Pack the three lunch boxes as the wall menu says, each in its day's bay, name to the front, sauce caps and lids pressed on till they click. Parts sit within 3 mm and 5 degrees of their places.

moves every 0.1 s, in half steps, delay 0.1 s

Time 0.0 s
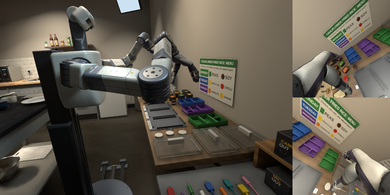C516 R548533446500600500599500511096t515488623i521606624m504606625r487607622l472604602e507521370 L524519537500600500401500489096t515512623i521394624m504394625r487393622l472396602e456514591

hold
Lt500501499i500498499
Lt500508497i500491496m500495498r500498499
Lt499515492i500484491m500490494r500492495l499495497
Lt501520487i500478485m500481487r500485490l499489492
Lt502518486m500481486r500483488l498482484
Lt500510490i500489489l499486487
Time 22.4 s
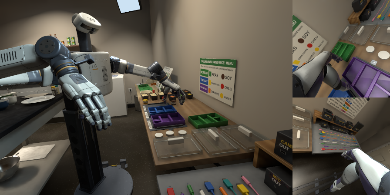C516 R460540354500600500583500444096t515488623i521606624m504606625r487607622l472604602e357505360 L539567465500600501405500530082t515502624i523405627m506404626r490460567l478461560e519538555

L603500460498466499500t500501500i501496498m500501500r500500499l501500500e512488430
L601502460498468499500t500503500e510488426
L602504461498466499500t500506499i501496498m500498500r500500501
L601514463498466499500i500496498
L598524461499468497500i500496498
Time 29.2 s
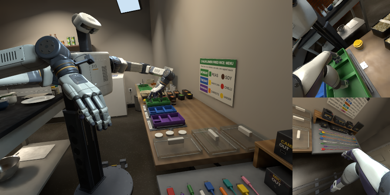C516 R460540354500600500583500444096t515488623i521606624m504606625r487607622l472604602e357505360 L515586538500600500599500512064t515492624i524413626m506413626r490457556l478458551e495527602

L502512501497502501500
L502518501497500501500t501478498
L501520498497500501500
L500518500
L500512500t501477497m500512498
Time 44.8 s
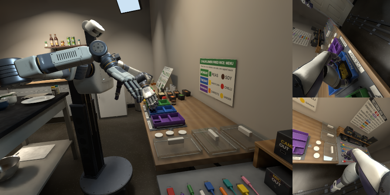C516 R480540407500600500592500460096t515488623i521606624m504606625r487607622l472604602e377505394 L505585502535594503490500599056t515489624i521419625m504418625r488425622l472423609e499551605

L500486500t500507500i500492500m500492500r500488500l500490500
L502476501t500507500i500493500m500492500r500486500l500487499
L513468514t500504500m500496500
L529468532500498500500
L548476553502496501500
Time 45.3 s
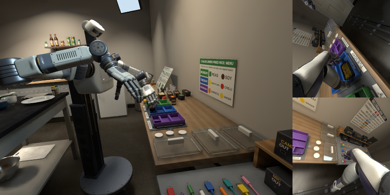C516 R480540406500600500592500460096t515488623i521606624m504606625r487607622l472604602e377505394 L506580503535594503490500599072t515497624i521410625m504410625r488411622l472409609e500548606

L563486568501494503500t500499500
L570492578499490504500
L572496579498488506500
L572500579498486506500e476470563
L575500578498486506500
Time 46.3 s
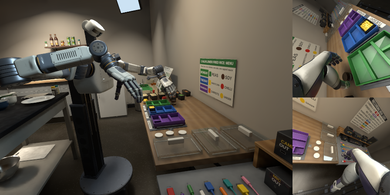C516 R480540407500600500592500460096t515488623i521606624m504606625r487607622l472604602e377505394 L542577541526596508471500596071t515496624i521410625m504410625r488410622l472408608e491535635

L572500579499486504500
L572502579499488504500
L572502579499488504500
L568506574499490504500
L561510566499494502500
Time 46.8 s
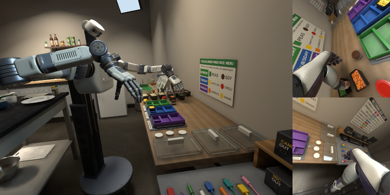C516 R480540407500600500592500460096t515488623i521606624m504606625r487607622l472604602e377505394 L561577561520598509460499592071t515496624i521410625m504410625r488410622l472408608e488533639

L545514551
L529516532
L514512515
hold
hold
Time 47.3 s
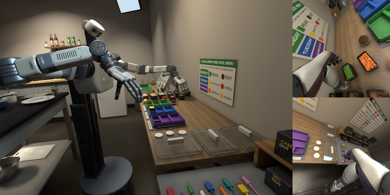C516 R480540407500600500592500460096t515488623i521606624m504606625r487607622l472604602e377505394 L572580573518598509458500591071t515496624i521410625m504410625r488410622l472408608e489534639

hold
hold
L501512503
L502522504
L502528501e501502498
L501526498
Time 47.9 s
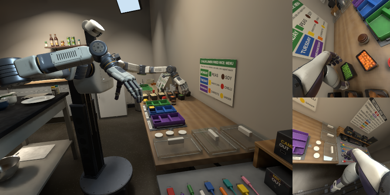C516 R480540407500600500592500460096t515488623i521606624m504606625r487607622l472604602e377505394 L572583573518598509458499591071t515496624i521410625m504410625r488410622l472408608e488534638

L500520500
L500514500
hold
hold
hold
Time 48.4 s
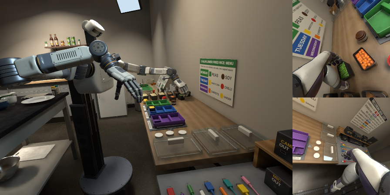C516 R480540407500600500592500460096t515488623i521606624m504606625r487607622l472604602e377505394 L572587573519598509458500591071t515496624i521410625m504410625r488410622l472408608e488535638

Lt500495500i500506500m500505500r500505500l500508501
hold
Lt500495500i500506500m500505500
Lt500496500i500506500m500505500r500505500l500504500
Lt500496500i500505500m500505500r500505500l500505500
Lt500496500i500505500m500505500r500505500
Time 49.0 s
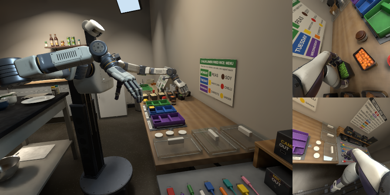C516 R480540407500600500592500460096t515488623i521606624m504606625r487607622l472604602e377505394 L572587573519598509458500591058t515491624i521418625m504417625r488416622l472418609e488535638

Lt499500500i500499500m500501500r500505500l500504500
Lt500494500i500502500r500505500l500501500
Lt500488499i500505500m500502499
Lt501484498i500508499m500504499
L500492500
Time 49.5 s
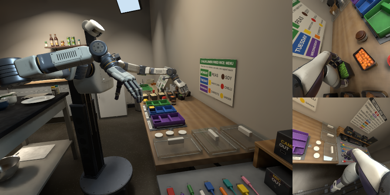C516 R480540407500600500592500460096t515488623i521606624m504606625r487607622l472604602e377505394 L572587573519598509458500591056t515489624i521419625m504418625r488424622l472422609e488535638

L500480500i500510499m500507499r500502500l500501500
L492460497t501486499
L478442490
L454440478500504500500m500506499
L426452463500510500500
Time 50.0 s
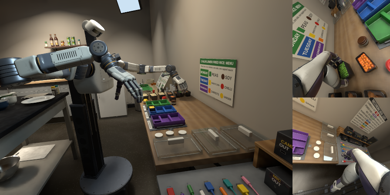C516 R480540407500600500592500460096t515488623i521606624m504606625r487607622l472604602e377505394 L569578572519598509458500591055t515489624i521419625m504419625r488425622l472423609e488533640

L408470454502514501500
L400484451502514501500
L400494451499514502500
L397500448499516502500
L399500449499518502500e489494512
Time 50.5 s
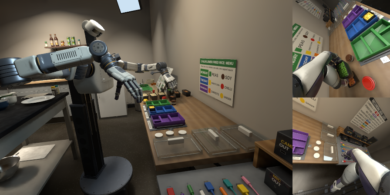C516 R480540407500600500592500460096t515488623i521606624m504606625r487607622l472604602e377505394 L544572560520598507470499595054t516488624i521420625m504419625r488426622l472423609e483530646

L399500449499516502500
L400498451500516500500
L399502449500516500500
L402504452500514500500
L406506452499510502500
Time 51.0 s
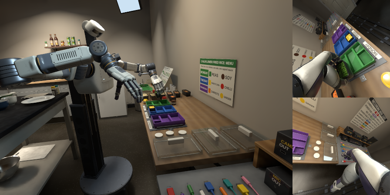C516 R480540407500600500592500460096t515488623i521606624m504606625r487607622l472604602e377505394 L514572545521598504485500599054t516488624i521420625m504419625r488426622l472423609e481531647

L421512460499508502500
L443516470
L469514486
L487508494
hold
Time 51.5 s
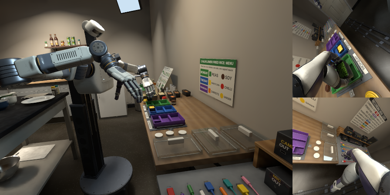C516 R480540407500600500592500460096t515488623i521606624m504606625r487607622l472604602e378505394 L501575539521598503488500599054t516488624i521420625m504419625r488426622l472423609e483535644

hold
hold
L497516501501500506500
L494530501502500508500
L494538501500500507500
L497536501
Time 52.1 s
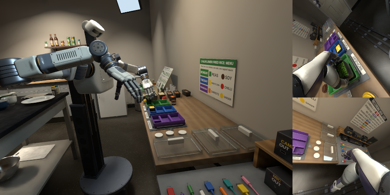C516 R480540407500600500592500460096t515488623i521606624m504606625r487607622l472604602e377505394 L500579539518598503489499599054t516488624i521420625m504419625r488426622l472423609e483537643

L500528500
L500518500
hold
L498504499
hold
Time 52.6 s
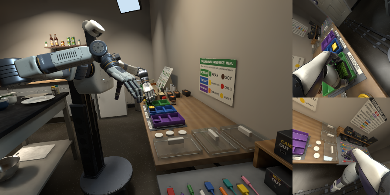C516 R480540407500600500592500460096t515488623i521606624m504606625r487607622l472604602e377505394 L500585539516599503489499599054t515488624i521420625m504419625r488426622l472423609e482539644

hold
L497498501t501489499i499507500m501504500
Lt500496500i500502500m500501500
L500498500t500501500i500499500m500499500r500499500l500499500
L500496500t500503500i501497500m500497500r500496500l500496500
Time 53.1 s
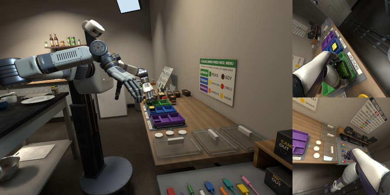C516 R480540407500600500592500460096t515488623i521606624m504606625r487607622l472604602e377505394 L500585539516599503489499599054t515488624i521419625m504419625r488426622l472423609e481539644

L500484500t500505500i500495500m500495500r500494500l500494500
L503474502500498500500t500509500i500491500m500492500r500485500l500488499
L524468514t500506500i500494500m500494500
L549470527500494500500l501493499
L576478541501488498500
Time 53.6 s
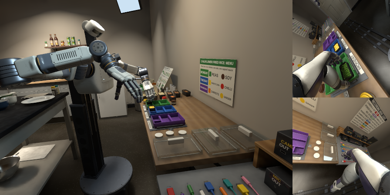C516 R480540407500600500592500460096t515488623i521606624m504606625r487607622l472604602e377505394 L502580540516599503488499599071t515497624i521410625m504411625r488412622l472411609e482537644

L591488551501482498500t500499500
L601494555499478497500
L601498555501478496500l500499500e493484510
L601500555502478497500e499486504
L599502554502478497500e504488501
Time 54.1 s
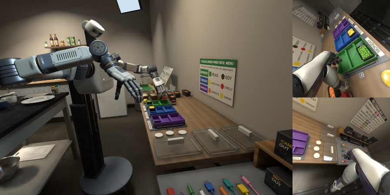C516 R480540407500600500592500460096t515488623i521606624m504606625r487607622l472604602e377505394 L526577553517598506472499596071t515496624i521410625m504410625r488410622l473408608e479531648

L596504552501480496500e504498498
L590508550501484496500e507502493
L569514538501490498500
L543516525
L521510512
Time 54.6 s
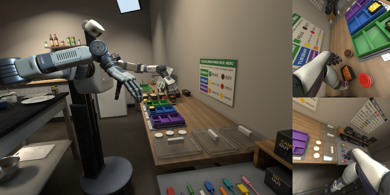C516 R480540407500600500592500460096t515488623i521606624m504606625r487607622l472604602e377505394 L549579566518598510457499590071t514496624i521410625m504410625r488410622l473408608e481530647

hold
hold
hold
L498512499498502499500
L498524496498504499500
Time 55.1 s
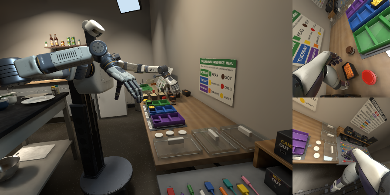C516 R480540407500600500592500460096t515488623i521606624m504606625r487607622l472604602e377505394 L552580567518598510457499590071t514496624i521410625m504410625r488410622l473408608e481531647

L497528498500504500500
L498526499
L500520500500502500500
L500514500
hold
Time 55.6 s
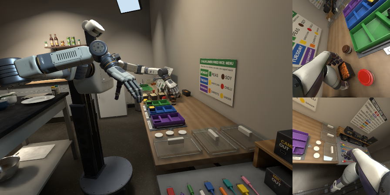C516 R480540407500600500592500460096t515488623i521606624m504606625r487607622l472604602e377505394 L552586567519598509460499592071t514496624i521410625m504410625r488410622l473408608e481533646

L501502498
hold
hold
Lt501495500i500505500m500505500r500504500l500505501
hold
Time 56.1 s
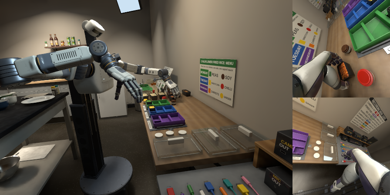C516 R480540407500600500592500460096t515488623i521606624m504606625r487607622l472604602e377505394 L552587566519598509460499592071t515496624i521410625m504410625r488410622l473408608e481534646

Li500505500m500505500r500504500l500506501
Lt500496500i500505500m500505500r500505500l500505500
Lt500496500i500505500m500505500l500505500
Lt500496500i500505500m500505500r500505500l500504500
Lt499500500i499500500m501500500r500506500l500504500
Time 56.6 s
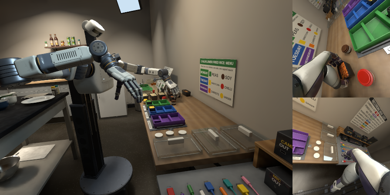C516 R480540407500600500592500460096t515488623i521606624m504606625r487607622l472604602e377505394 L552587566519598509460499592057t515490624i521418625m504418625r488417622l473418609e481534646

Lt500494500i500502500m500501500r500506500
Lt500488499i500505499m500502499
Lt501484498i500507499m500504499
L500498500t501486499
L498486499t501486498i500510499m500507499r500502500l500502500
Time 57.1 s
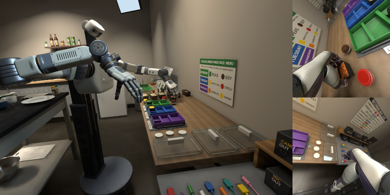C516 R480540407500600500592500460096t515488623i521606624m504606625r487607622l472604602e377505394 L552587566519598509460499592055t515488624i521418625m504417625r488423622l473421609e481534646

L498470496t501486499
L491452482
L485442463500502500500
L475446434500504500500
L467462414500506500500
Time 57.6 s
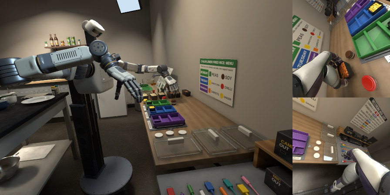C516 R480540407500600500592500460096t515488623i521606624m504606625r487607622l472604602e377505394 L549576561519598509461500592055t515488624i521419625m504418625r488425622l473423609e483532645

L462476403500508500500
L461488402500510500500e542508449
L459494401500510500500
L460498399500510500500
L460500399500510500500
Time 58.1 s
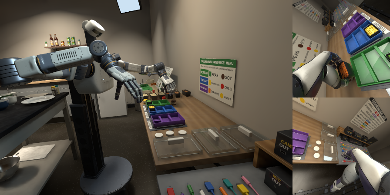C516 R480540407500600500592500460096t515488623i521606624m504606625r487607622l472604602e378505394 L539572535520598507468499595055t515488624i521419625m504418625r488425622l473423609e493534633

L462500401500510500500
L460500399498512499500
L460500399498510499500
L459500401500510500500e529506416
L461500402500510500500e526502413
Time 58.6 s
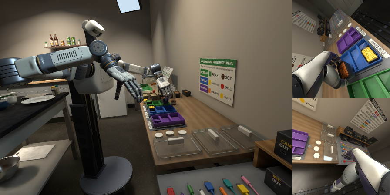C516 R480540407500600500592500460096t515488623i521606624m504606625r487607622l472604602e378505394 L527572506521598505478499598055t515488624i521419625m504418625r488425622l473423609e504539608

L460500399498510499500e521502410
L460500399498510499500e514506405
L459498401500510500500e510502405
L459502401500508500500
L463506406498506499500
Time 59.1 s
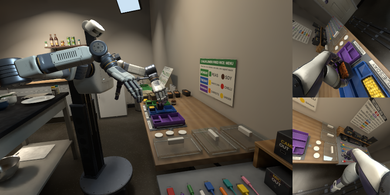C516 R480540407500600500592500460096t515488623i521606624m504606625r487607622l472604602e378505394 L517572482521598504486499599055t515488624i521419625m504418625r488425622l473423609e507539588

L467508414498504499500
L472514435
L482516459
L494512481
L499504494
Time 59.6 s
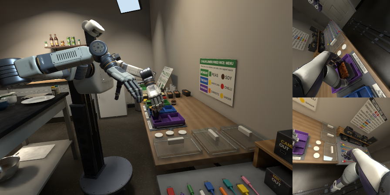C516 R480540406500600500592500460096t515488623i521606624m504606625r487607622l472604602e378505394 L510575465521598503488500599055t515488624i521419625m504418625r488425622l473423609e505541569

hold
hold
L499514502500502500500
L499530502501504503500
L500538500
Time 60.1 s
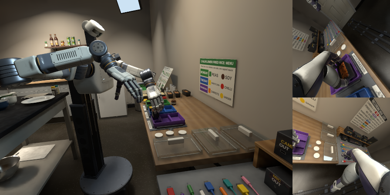C516 R480540407500600500592500460096t515488623i521606624m504606625r487607622l472604602e377505394 L509578465521598503489500599055t515488624i521419625m504418625r488425622l473423609e505542569

L500536500
L498528499
L500516500
L500508500
hold
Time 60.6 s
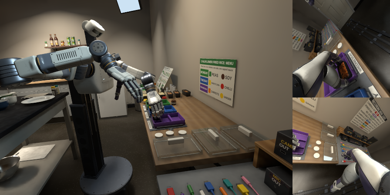C516 R480540407500600500592500460096t515488623i521606624m504606625r487607622l472604602e377505394 L509585465520598502490500600055t515488624i521419625m504418625r488425622l473423609e503546569

hold
Lt500489499i500506500m500504500
L500498500t500496500i500502500m500501500
Lt500501500i500499500m500499500r500499500l500499500
L500496500t500503500i500497500m500497500r500496500l500496500
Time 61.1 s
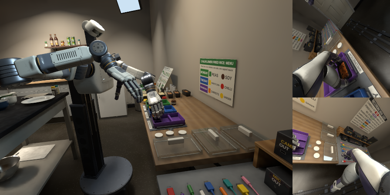C516 R480540407500600500592500460096t515488623i521606624m504606625r487607622l472604602e377505394 L510585465520598502490500600056t515489625i521418625m504418626r488425622l473423609e503546569

L500486500t500505500i500495500m500495500r500494500l500495500
L502474504t500517500i500484500m500484500r500479500l500481497
L510466524t500524497i500480499m500475498r500474499l499473491
L520466548t500524493i500474493m500474494r500469495l500478491e515478545
L531476575t500517493r500479494l501487493
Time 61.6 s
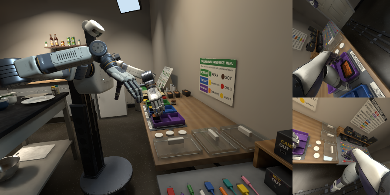C516 R480540406501600500592500460096t515488623i521606624m504606625r487607622l472604602e377505394 L512578469521598502490500600096t516512622i521396624m504393624r488396621l472396602e505542574

L539488595501500503500t500509495m500492496r500488495
L542494602499502504500l500495497
L542496602499502504500
L542500602501502506500r500499500l499496497
L542502602500502507500l499497498
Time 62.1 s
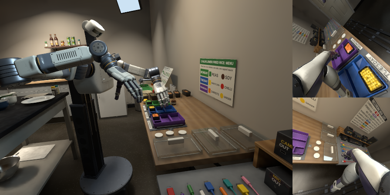C516 R480540407500600500592500460096t515488623i521606624m504606625r487607622l472604602e377505394 L521576493518598502491500600096t515521618i521385619m504385620r488385616l472389598e506541594

L543500600498502506500
L543500603498502506500e477482586
L542500602501502506500
L543500603501502506500
L543500600500502507500
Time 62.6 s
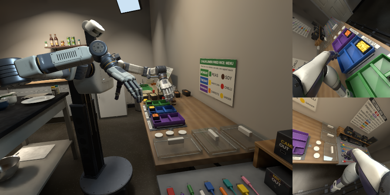C516 R480540407501600500592500460096t515488623i521606624m504606625r487607622l472604602e377505394 L533576520513599501493500600096t515521618i521385619m504385620r488384616l472387596e500538618

L543500600
L543500603499500504500
L543500603500502507500
L543500600500502507500
L543500600499502504500
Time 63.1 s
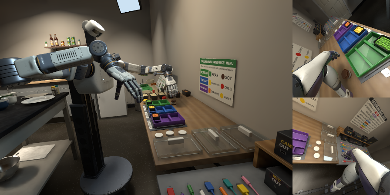C516 R480540407501600500592500460096t515488623i521606624m504606625r487607622l472604602e377505394 L544576547508600500495501600096t515521618i521385619m504385620r488384616l471387596e492535633

L542500602499502504500e483482527
L542500602501502506500
L542500602501502506500
L543500600501502506500
L543502600499500504500
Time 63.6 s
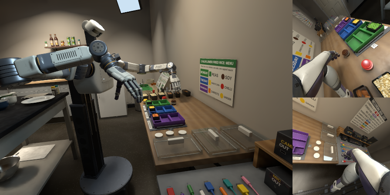C516 R480540407500600500592500460096t515488623i521606624m504606625r487607622l472604602e377505394 L556576574503600499497501600096t515521618i521385619m504385620r488384616l471387596e488532640

L543502600499500504500
L539506598
L536510588
L527514567502500501500
L518516541
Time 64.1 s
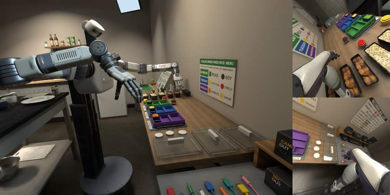C516 R480540407500600500592500460096t515488623i521606624m504606625r487607622l472604602e377505394 L566578599500600498497502600096t515521618i521385619m504385620r488384616l471387596e490531638

L509512518
hold
hold
hold
L498512499
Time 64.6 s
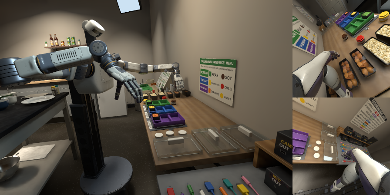C516 R480540407500600500592500460096t515488623i521606624m504606625r487607622l472604602e377505394 L568580602500600498497502600096t515521618i521385619m504385620r488384616l471387596e491531636

L499526497e497502501
L499534497
L500530500500498500500
L498524499
L498514499
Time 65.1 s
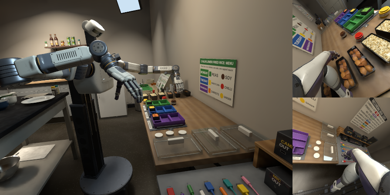C516 R480540407500600500592500460096t515488623i521606624m504606625r487607622l472604602e377505394 L568587602500600499496501600096t515521618i521385619m504385620r488384616l471387596e491533636

hold
L500502500
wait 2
Lt501498502i500504502m500505502
Lt502492504i501505502m500505501
Lt501493503i501505502m500505501
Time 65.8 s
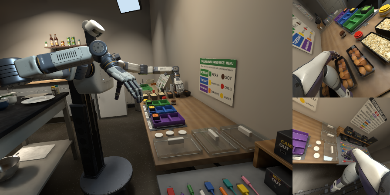C516 R480540407500600500592500460096t515488623i521606624m504606625r487607622l472604602e377505394 L568588602500600499496501600096t516521618i521386619m504386620r488384616l472387596e491534636

Lt499495502i501505502m500506501
Lt498493503i500505502m500505501
Lt498492503i500505502m500505501
Lm499506501
Lt500492503i500503501
hold
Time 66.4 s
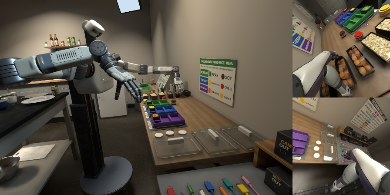C516 R480540407500600500592500460096t515488623i521606624m504606625r487607622l472604602e377505394 L568588602500600499496501600096t515516621i522391621m504392622r488384616l471387596e491534636

hold
hold
hold
L500490500
L498474499
L492452490
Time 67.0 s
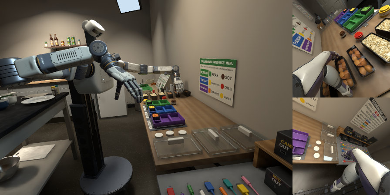C516 R480540407500600500592500460096t515488623i521606624m504606625r487607622l472604602e377505394 L568586602500600499496501600096t515517621i522391621m503392622r488384616l471387596e491533636

L481436475
L464440451
L447458429500498500500
L438476418
L435486414499496502500e476494525
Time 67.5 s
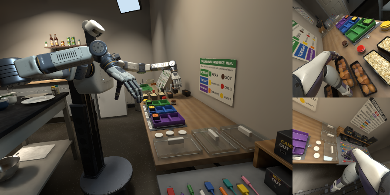C516 R480540407500600500592500460096t515488623i521606624m504606625r487607622l472604602e377505394 L559574590500600499495501600096t516517621i522391621m503392622r488384616l472387596e486530642

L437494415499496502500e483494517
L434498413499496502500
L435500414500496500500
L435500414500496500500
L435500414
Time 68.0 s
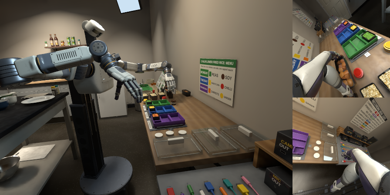C516 R480540407500600500592500460096t515488623i521606624m504606625r487607622l472604602e377505394 L541573567500600500492500600096t516517621i522391621m503392622r488384616l472387596e482530646

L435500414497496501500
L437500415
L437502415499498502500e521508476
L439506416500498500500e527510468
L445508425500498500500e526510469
